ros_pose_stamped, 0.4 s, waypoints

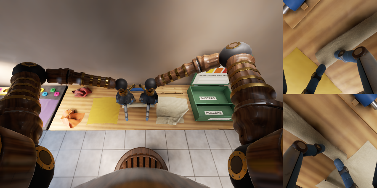R 561 -59 54, 9 1 -100, -11 -99 -2, 40, tips 0 -30 179, 146 0 157, 0 30 179, -146 0 158. L 559 126 53, 8 0 -100, 10 -99 1, 39, tips 0 29 178, 146 0 157, 0 -29 179, -146 0 157. Base. Head 0 56. Camera 108 1 871, 56 0 -83, 0 -100 0
right_pose: {position: {x: 0.5609, y: -0.0589, z: 0.0536}, orientation: {x: -0.998, y: 0.054, z: -0.043, w: 0.006}}
right_gripper: {position: 0.0401}
right_thumb: {thumb_x: 0.0000, thumb_y: -0.0297, thumb_z: 0.1787}
right_index: {index_x: 0.1458, index_y: 0.0000, index_z: 0.1575}
right_middle: {middle_x: -0.0003, middle_y: 0.0300, middle_z: 0.1786}
right_ring: {ring_x: -0.1457, ring_y: 0.0005, ring_z: 0.1579}
left_pose: {position: {x: 0.5587, y: 0.1261, z: 0.0528}, orientation: {x: 0.998, y: 0.051, z: 0.042, w: 0.005}}
left_gripper: {position: 0.0387}
left_thumb: {thumb_x: 0.0000, thumb_y: 0.0289, thumb_z: 0.1780}
left_index: {index_x: 0.1458, index_y: 0.0000, index_z: 0.1575}
left_middle: {middle_x: -0.0002, middle_y: -0.0294, middle_z: 0.1790}
left_ring: {ring_x: -0.1464, ring_y: 0.0000, ring_z: 0.1570}
base: {forward: 0.0000, left: 0.0000, turn_left: 0.000}
head: {pan: -0.001, tilt: 0.978}

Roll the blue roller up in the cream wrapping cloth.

right_pose: {position: {x: 0.5769, y: -0.0592, z: 0.0501}, orientation: {x: -0.998, y: 0.054, z: -0.043, w: 0.004}}
right_gripper: {position: 0.0406}
right_thumb: {thumb_x: 0.0000, thumb_y: -0.0295, thumb_z: 0.1793}
right_index: {index_x: 0.1453, index_y: 0.0000, index_z: 0.1578}
right_middle: {middle_x: -0.0003, middle_y: 0.0297, middle_z: 0.1785}
right_ring: {ring_x: -0.1460, ring_y: 0.0006, ring_z: 0.1576}
left_pose: {position: {x: 0.5749, y: 0.1266, z: 0.0497}, orientation: {x: 0.998, y: 0.051, z: 0.043, w: 0.003}}
left_gripper: {position: 0.0402}
left_thumb: {thumb_x: 0.0000, thumb_y: 0.0301, thumb_z: 0.1786}
left_index: {index_x: 0.1453, index_y: 0.0000, index_z: 0.1578}
left_middle: {middle_x: -0.0002, middle_y: -0.0288, middle_z: 0.1790}
left_ring: {ring_x: -0.1462, ring_y: 0.0001, ring_z: 0.1576}
